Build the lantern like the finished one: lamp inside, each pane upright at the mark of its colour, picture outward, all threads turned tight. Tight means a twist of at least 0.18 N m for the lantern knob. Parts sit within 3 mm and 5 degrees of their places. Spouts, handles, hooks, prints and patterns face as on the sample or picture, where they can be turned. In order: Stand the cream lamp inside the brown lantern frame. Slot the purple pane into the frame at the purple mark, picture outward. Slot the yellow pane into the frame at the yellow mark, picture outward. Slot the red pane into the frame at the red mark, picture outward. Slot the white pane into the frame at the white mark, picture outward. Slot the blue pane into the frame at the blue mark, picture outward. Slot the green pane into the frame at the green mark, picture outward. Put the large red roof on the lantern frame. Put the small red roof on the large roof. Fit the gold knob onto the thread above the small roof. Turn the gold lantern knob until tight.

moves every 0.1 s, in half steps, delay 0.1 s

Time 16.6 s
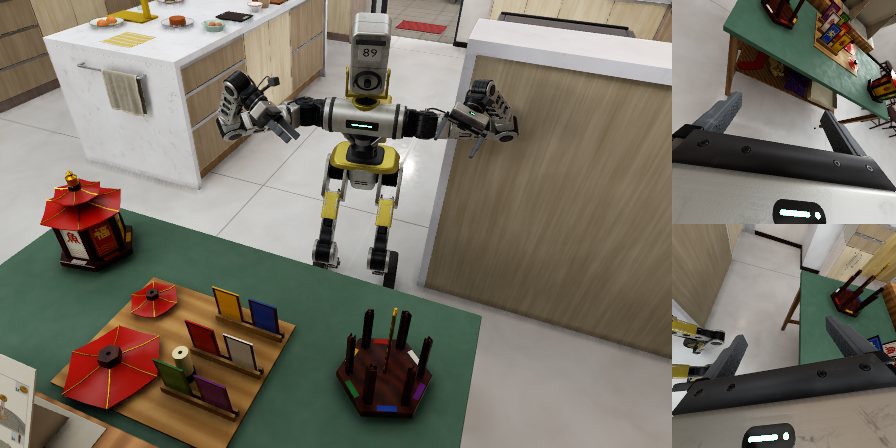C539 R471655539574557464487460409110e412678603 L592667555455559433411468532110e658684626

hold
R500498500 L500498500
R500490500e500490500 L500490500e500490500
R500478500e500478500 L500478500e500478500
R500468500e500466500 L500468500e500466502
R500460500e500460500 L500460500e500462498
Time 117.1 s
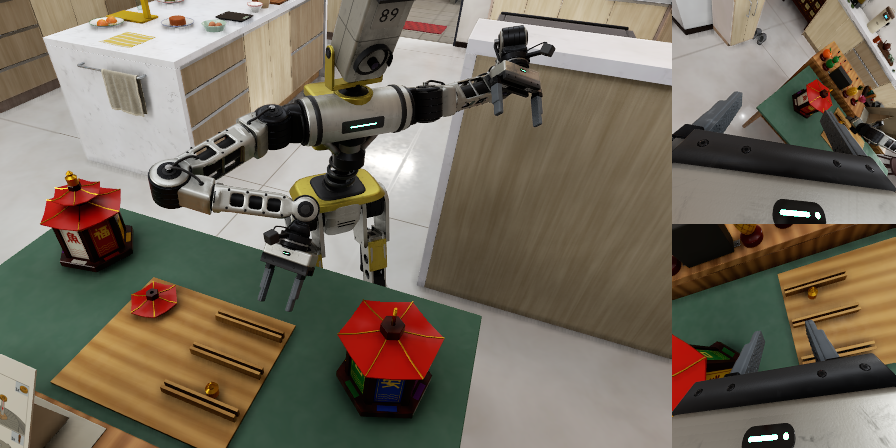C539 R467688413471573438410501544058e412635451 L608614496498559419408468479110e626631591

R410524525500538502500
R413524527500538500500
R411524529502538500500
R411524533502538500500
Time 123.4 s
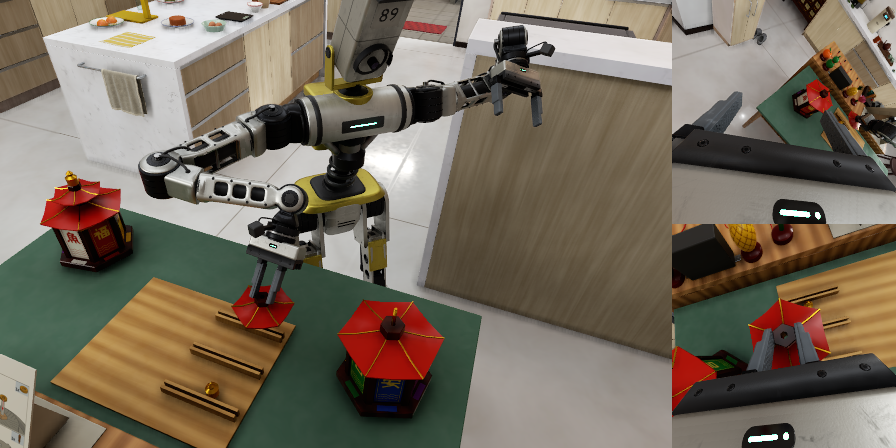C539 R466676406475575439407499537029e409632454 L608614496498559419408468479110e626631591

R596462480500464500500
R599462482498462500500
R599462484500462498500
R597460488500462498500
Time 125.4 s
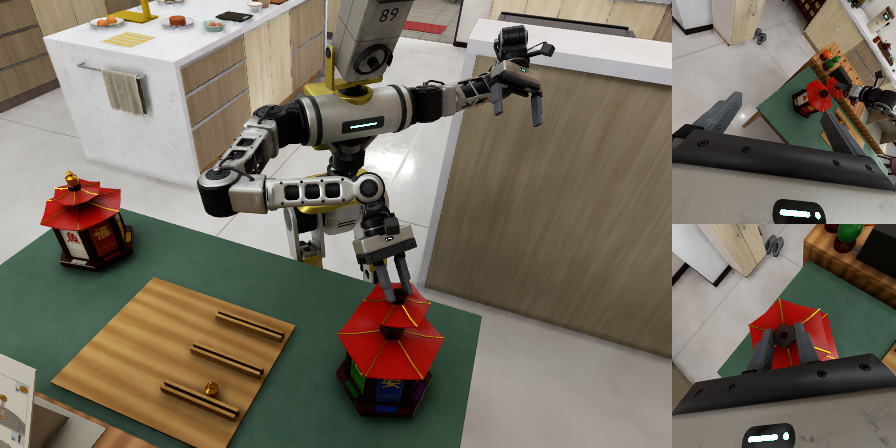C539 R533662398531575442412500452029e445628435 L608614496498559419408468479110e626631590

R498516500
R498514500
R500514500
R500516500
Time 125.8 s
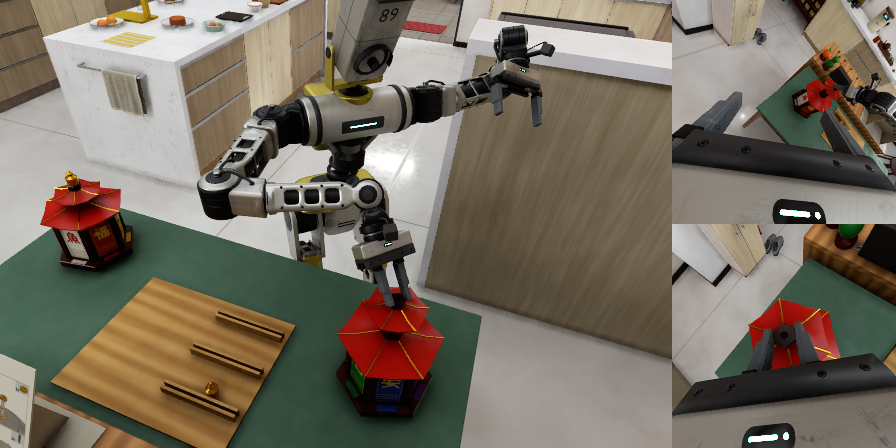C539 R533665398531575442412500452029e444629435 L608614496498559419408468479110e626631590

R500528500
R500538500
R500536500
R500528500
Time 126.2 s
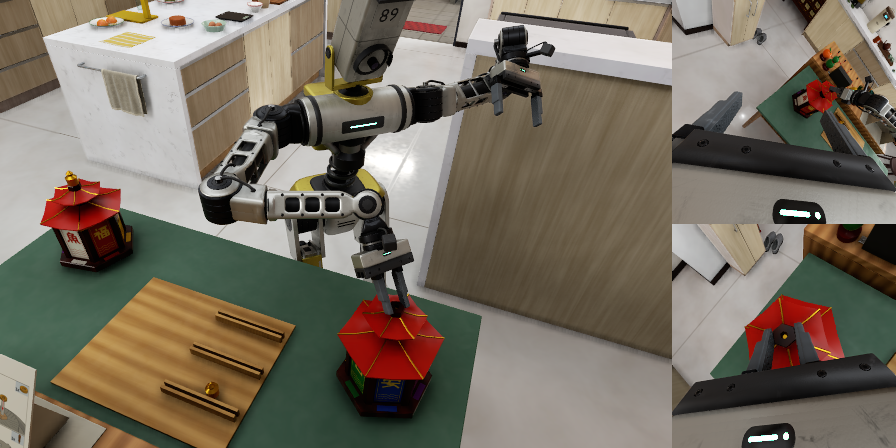C539 R533672398531575442412500452029e444632435 L608614496498559419408468479110e626631590

R500522500
R500516500
R500508500
hold
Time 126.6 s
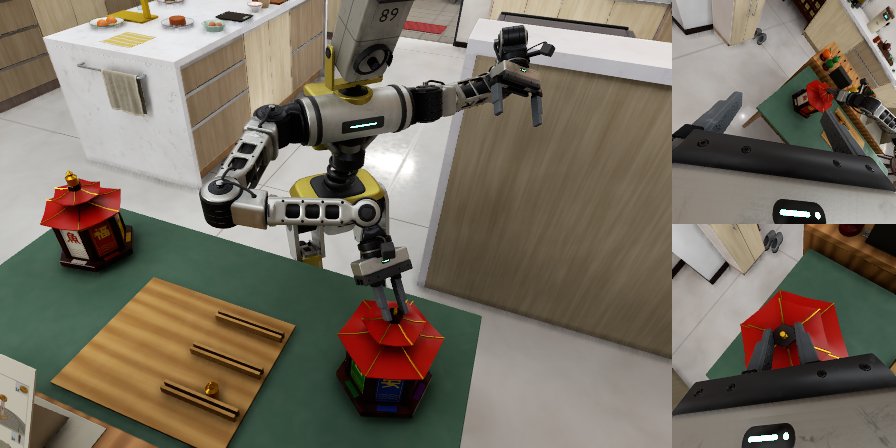C539 R533676398531575442412500452029e444635435 L608614496498559419408468479110e626631590

R500500500
hold
R500500500500500500513
hold
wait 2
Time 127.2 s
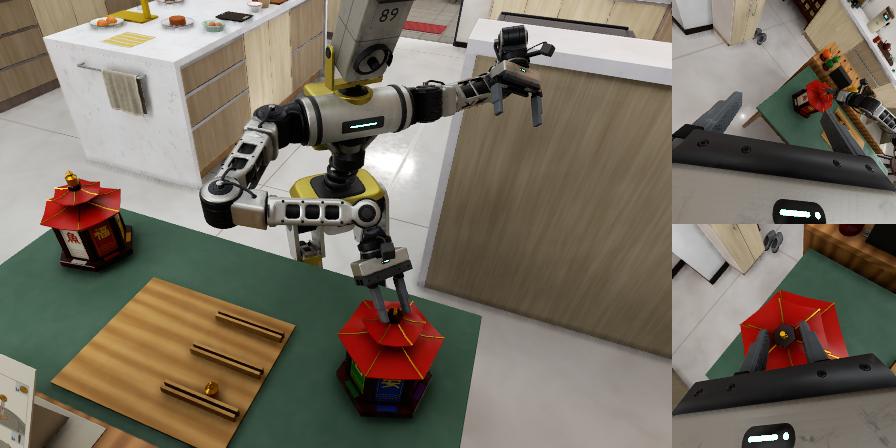C539 R533676398531575442412500452042e444635435 L608614496498559419408468479110e626631590

hold
R497492506
R494482513500498500500
R487468524500496500500e484480504
R482460534502492502500e474472505 Le499498504
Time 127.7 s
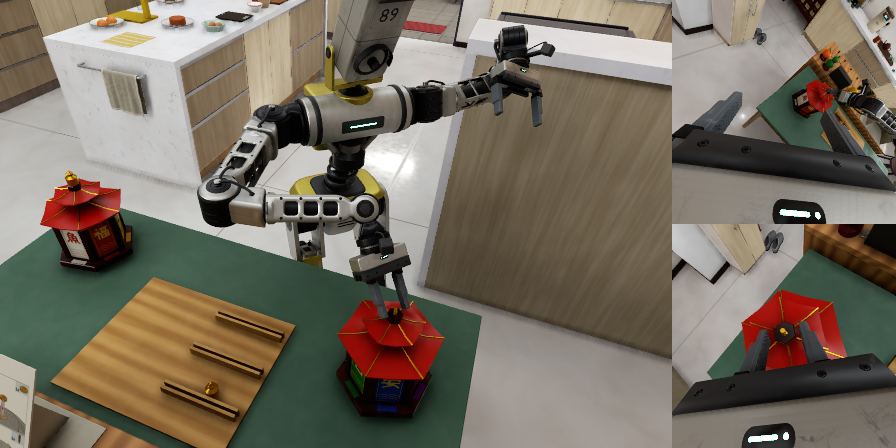C539 R532674400532575442412500452042e443634435 L608614496498559419408468479110e626631590

R480460535506482503500
R478472531509470505500
R470486518509464505500
R461504507509464507500
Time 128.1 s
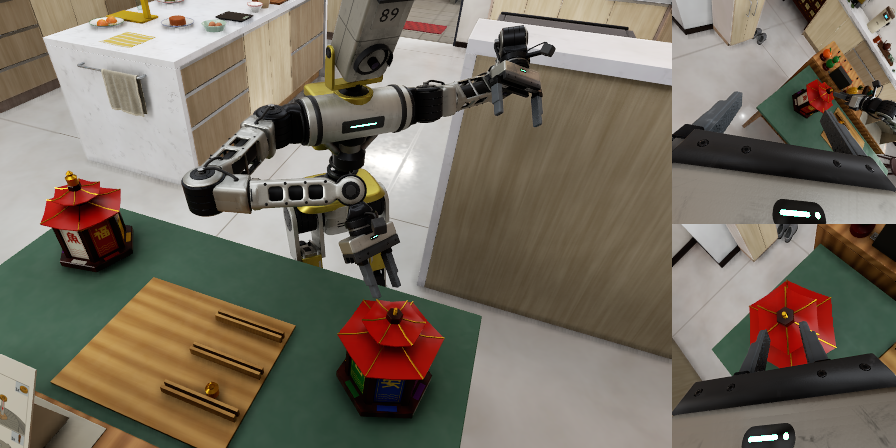C539 R527666406538578451422500438042e436629437 L608614496498559419408468479110e626631591

R456516501509464509500
R453522498507464509503
R451524496507464509500
R449526494507464509500
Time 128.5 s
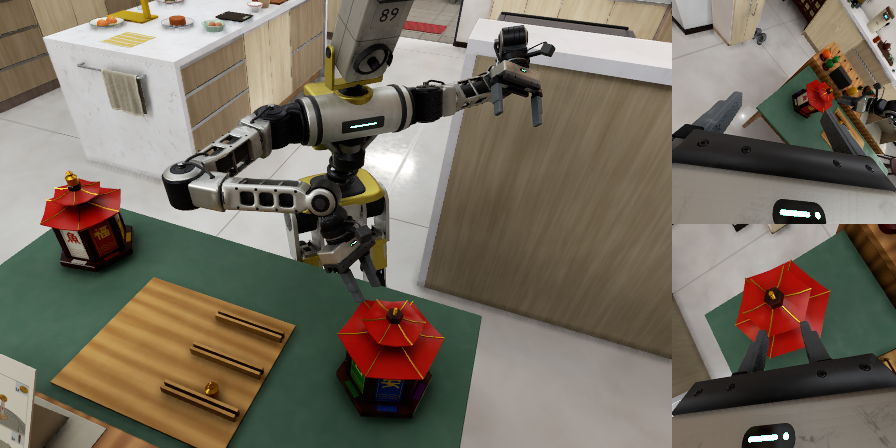C539 R518670407544584467441500420045e425630442 L608614496498559419408468479110e626631591

R449528492505464509500
R449528492505464509500
R447530492503464512500
R446530490503464512500
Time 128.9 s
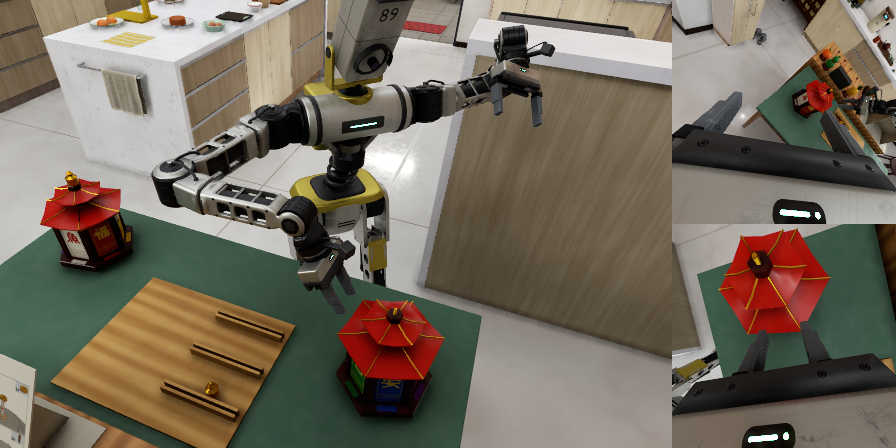C539 R506676405545588483464500407045e418631446 L608614496498559419408468479110e626631591

R444532491503464512500
R444532491501464512500
R444530489499464512500
R444530489499464512500
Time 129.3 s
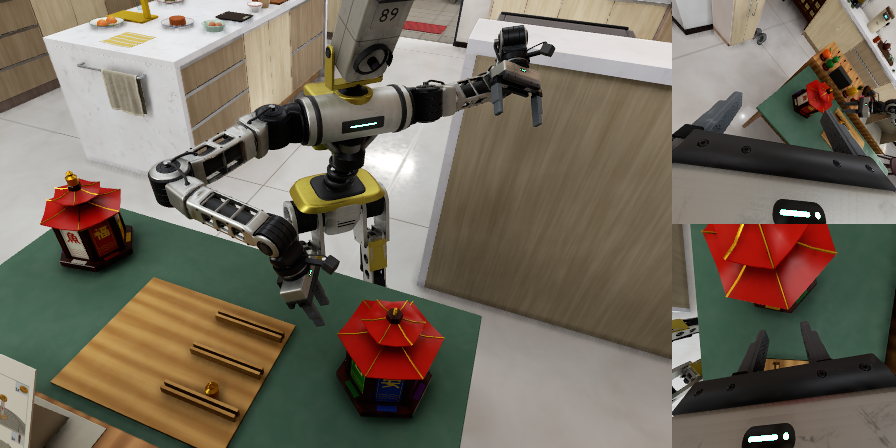C539 R494683403540592496490500401045e415633449 L608614496498559419408468479110e626631591

R444532489499464510500
R444532489499464510500
R442530489499464512500
R444530489497464512500
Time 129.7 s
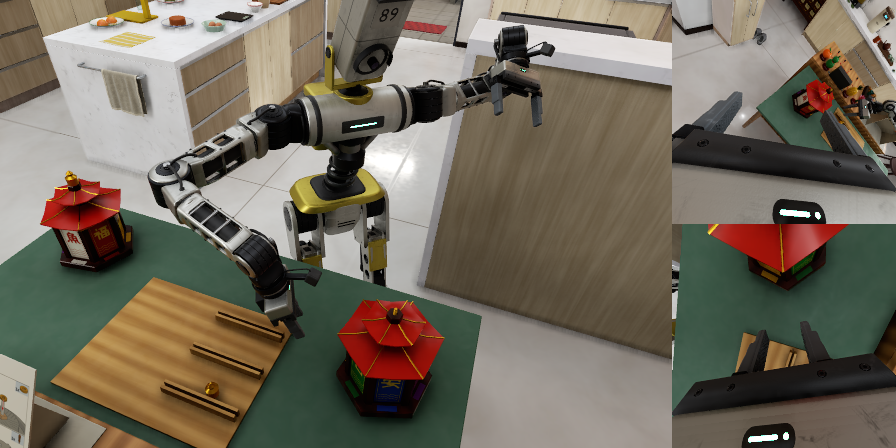C539 R482689400532595505517500401045e414634449 L608614496498559419408468479110e626631591

R444530487496464513500e502496498
R444530487495464511503
R444530485495464511500
R442532487495464511500
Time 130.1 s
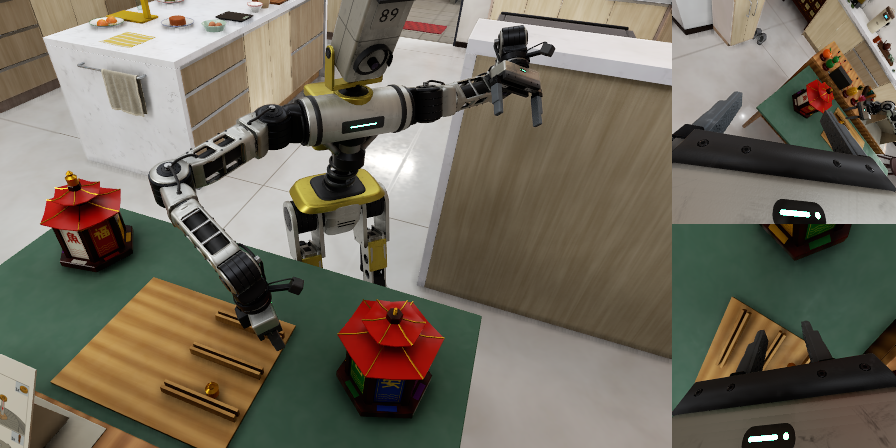C539 R470696397522597510542500409048e414634449 L608614496498559419408468479110e626631591

R444530485493464511500
R444530485493464509500
R444530485493464509500
R442530485493464509500
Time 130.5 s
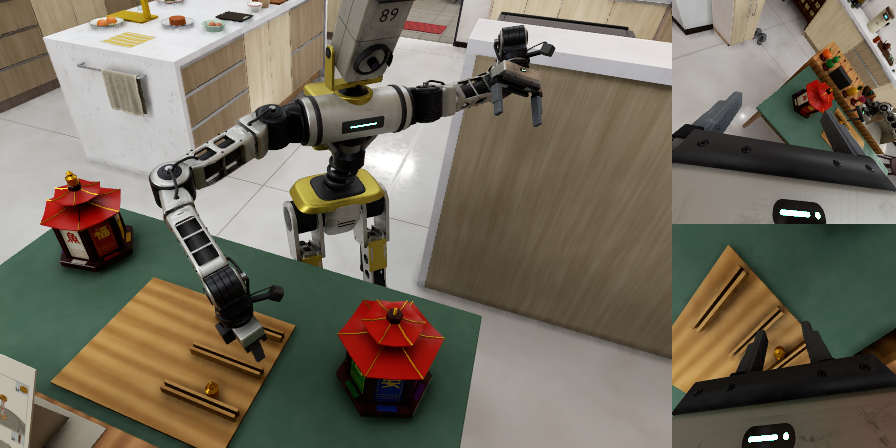C539 R458703394512599510565500424048e414636450 L608614496498559419408468479110e626631591

R443530483491464507500
R446532485491464507500
R446534485491466507500
R445534483491466505500
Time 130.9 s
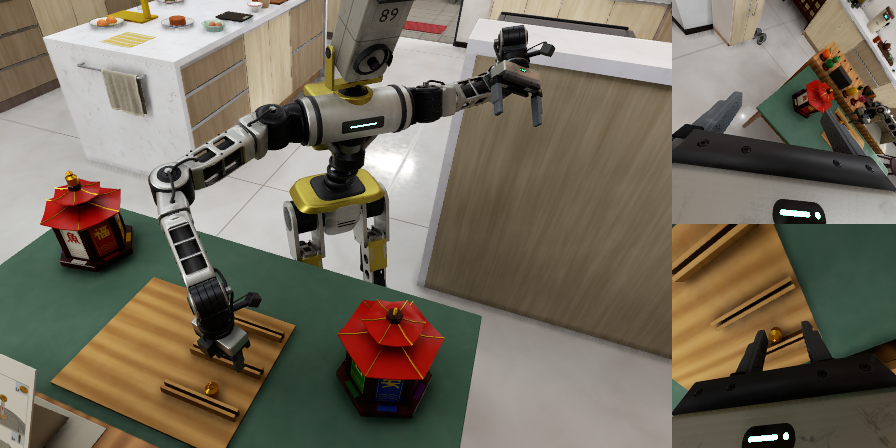C539 R445709391504600506583500444048e413637451 L608614496498559419408468479110e626631591

R452532486491470505500
R460530489493476505500
R475526493494484503500
R489520495496492500500
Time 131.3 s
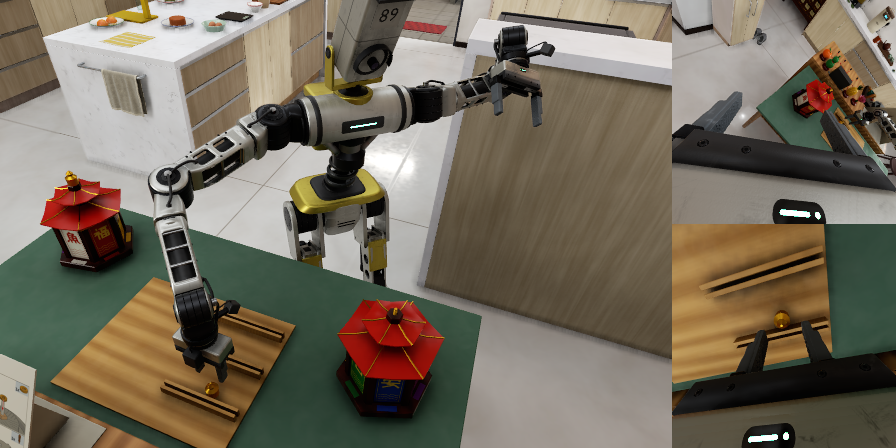C539 R436716388500600501593500462048e412639452 L608614496498559419408468479110e626631591

R498512498498496500500
R500504500
hold
hold
R500508500
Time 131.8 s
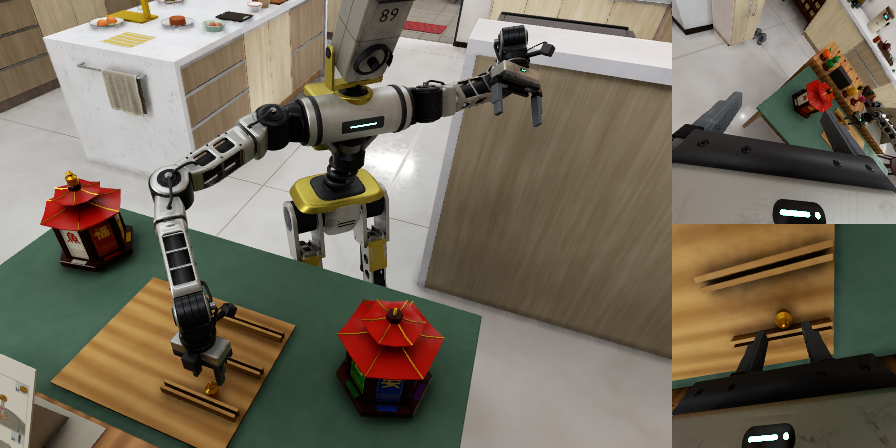C539 R435718388500600500594500465048e412640452 L608614496498559419408468479110e626631591

R500518500
R500532498
R500542498
R500548500
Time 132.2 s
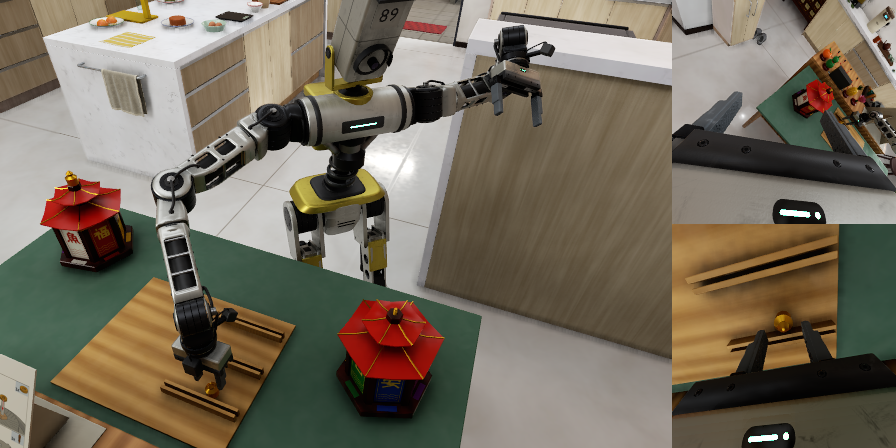C539 R435723387500600500594500465048e413641451 L608614496498559419408468479110e626631591

R500546500
R498536498
R500524498
R500510500
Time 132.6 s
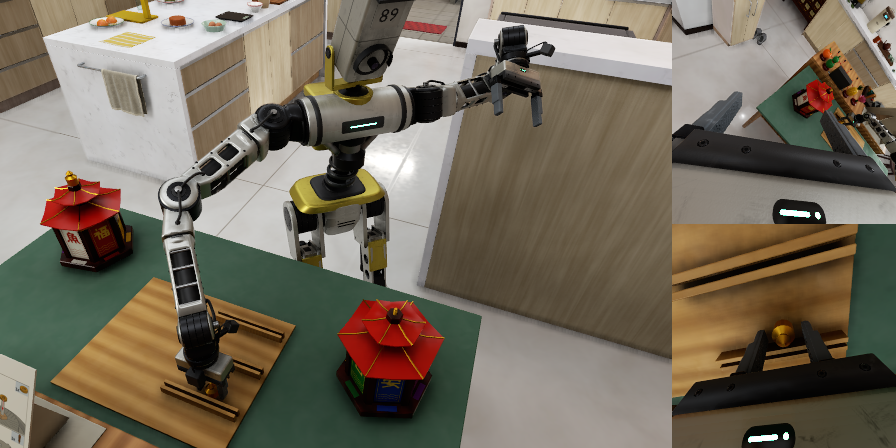C539 R435732387500600500594500465048e417646450 L608614496498559419408468479110e626631591

hold
hold
R500500500500500500474
hold
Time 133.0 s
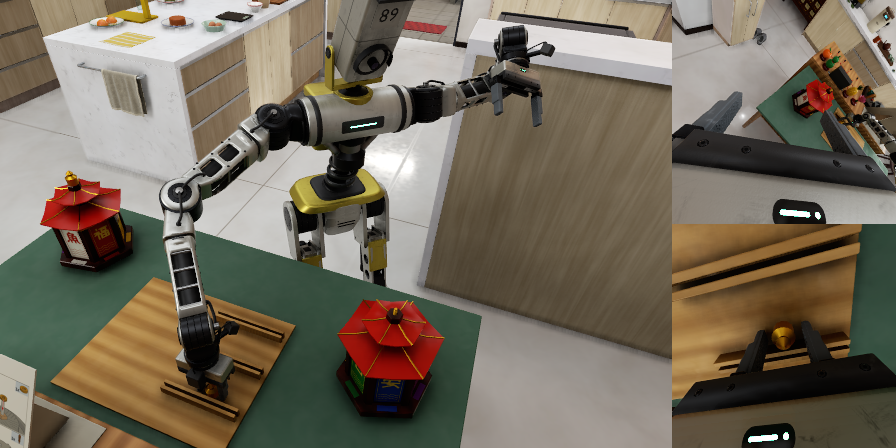C539 R435733387500600500594500465033e417646450 L608614496498559419408468479110e626631591

R500502500
hold
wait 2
R500492500
R502478500
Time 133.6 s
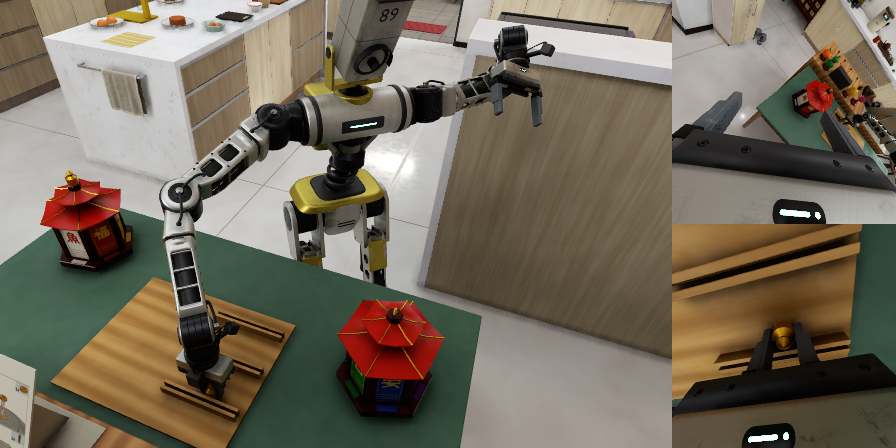C539 R435733387500600500594500465029e417646450 L608614496498559419408468479110e626631591

R508454499500494500500
R520436502500488500500
R545428505500484500500
R569428508500480500500e501468492
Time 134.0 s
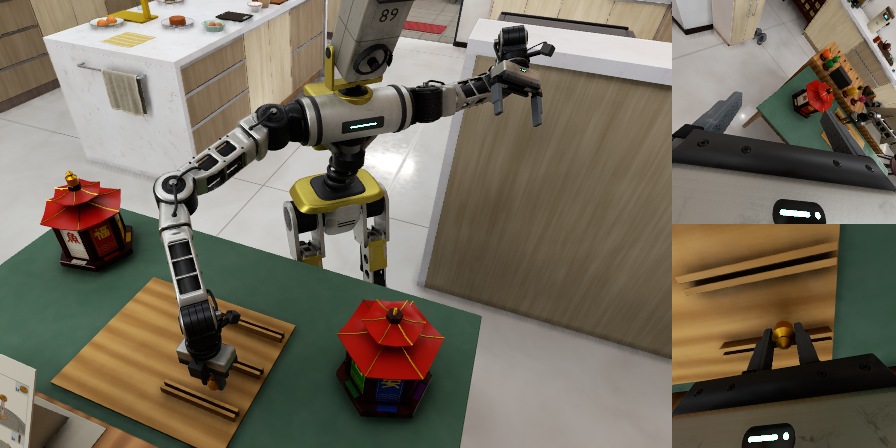C539 R438722388500600499596500470029e414643451 L608614496498559419408468479110e626631591

R584430510500478500500
R588434511502478500500
R590438511502478500500
R590438509500478500500
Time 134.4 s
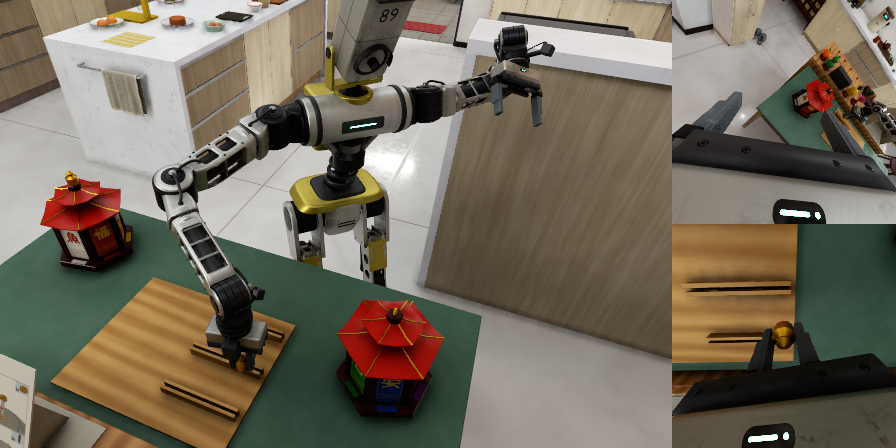C539 R456708390500600500599500486029e416637449 L608614496498559419408468479110e626631591

R592438509500478500500
R592438511500478500500
R592440511500478500500
R590440511500478500500
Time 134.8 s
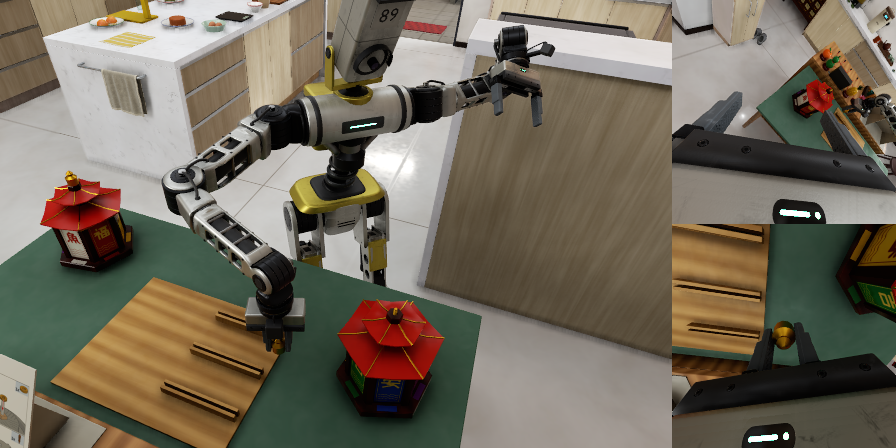C539 R476694392500600500600500503029e423634443 L608614496498559419408468479110e626631591

R592440511502478500500
R592440509502478500500
R592440509500478500500
R590438511500478498500
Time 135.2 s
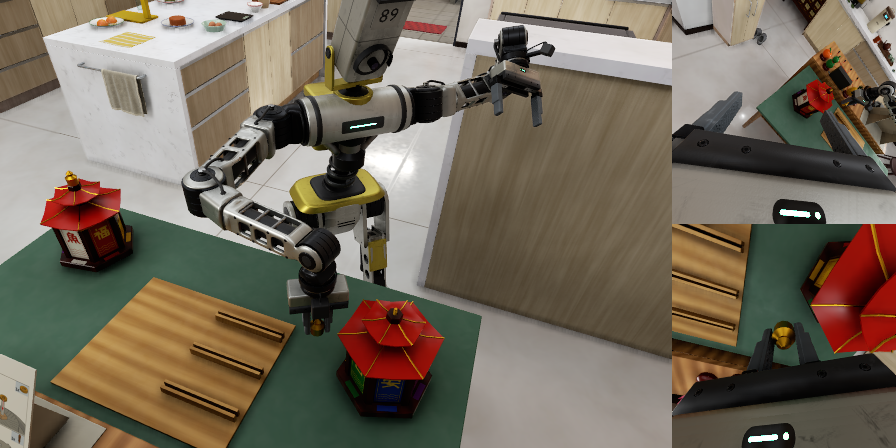C539 R496681394499600500598500519029e436630437 L608614496498559419408468479110e626631591

R590438511500480498500
R592440511500480500500
R594444511500478500500
R592452511500478500500
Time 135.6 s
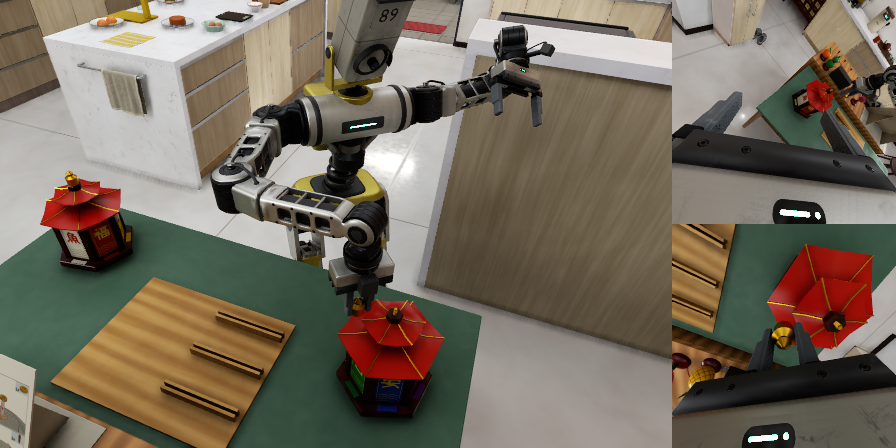C539 R515668397500600500594500535029e452624433 L608614496498559419408468479110e626631591

R582474510498480500500
R569498508498484498500
R541514503500490498500
R514520500
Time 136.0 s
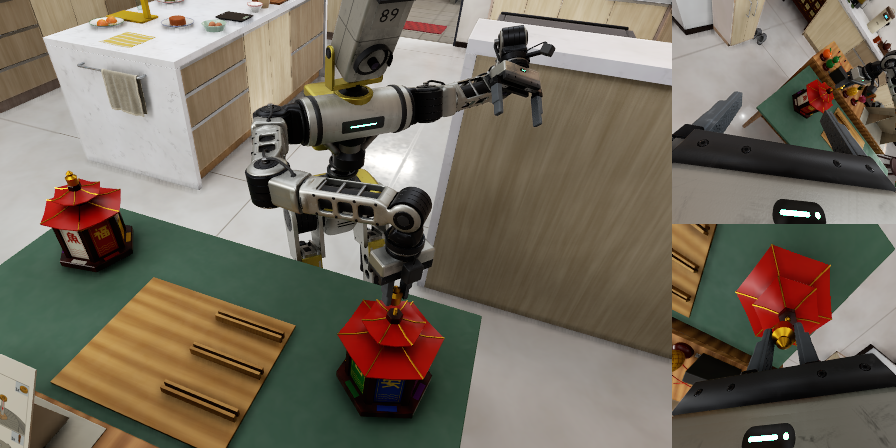C539 R532664399500600500588500547029e469621434 L608614496498559419408468479110e626631591

R500514500
hold
hold
hold
R500500500
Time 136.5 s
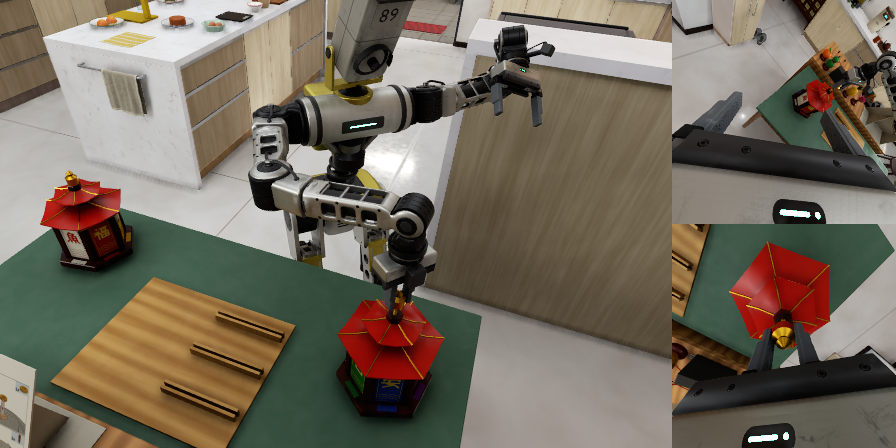C539 R533667399500600500588500548029e470622434 L608614496498559419408468479110e626631591

R500502500
R500506500
R500508500500500502500
R500510500
R500510500
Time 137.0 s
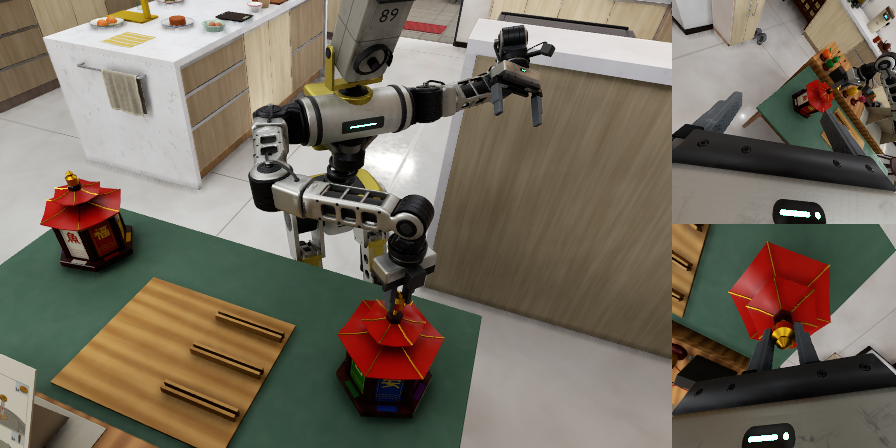C539 R533668399500600500588500548029e470623434 L608614496498559419408468479110e626631591

R500510500498500500500
R498508500
R498510500
R500510500
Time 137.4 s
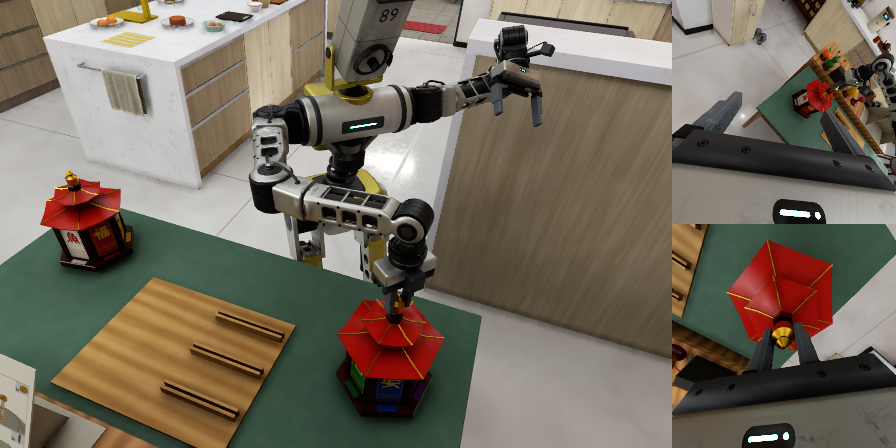C539 R533670399499600499588501548029e470624433 L608614496498559419408468479110e626631591

R500510500
R500508500
R500508500
R500506500
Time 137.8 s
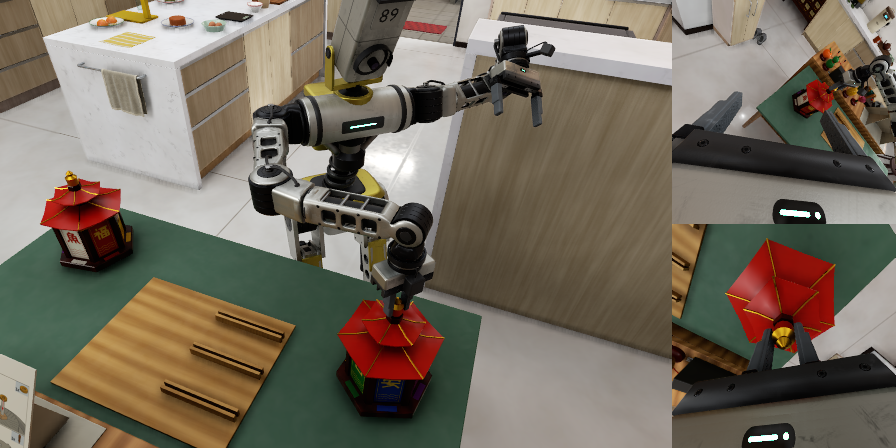C539 R532672399499600499588501548029e470625433 L608614496498559419408468479110e626631591

hold
hold
R502504498500522500492
R502504498500550500500
